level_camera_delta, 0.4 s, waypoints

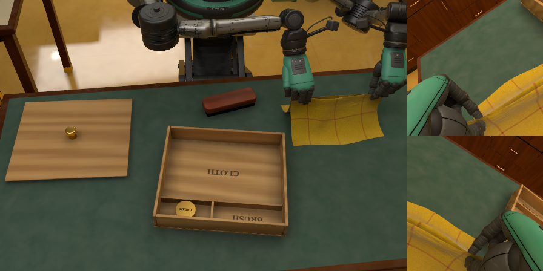R 271 904 864, 15 99 8, 9 7 -99, 0, tips 15 38 124, 17 53 124, 7 45 63, -10 43 56, -22 42 51. L 462 903 881, -16 99 6, -7 -7 99, 0, tips 15 -39 123, 17 -54 125, 7 -45 63, -10 -43 56, -22 -42 51. Base. Camera 1008, 0 78 63, 100 0 0

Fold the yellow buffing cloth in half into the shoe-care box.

R467420500501505501500t501509497i501493498m500499500r500500500l501499501 L467420490502505500500t500492497i501509497m500500500r500500500l501501501 B500500500
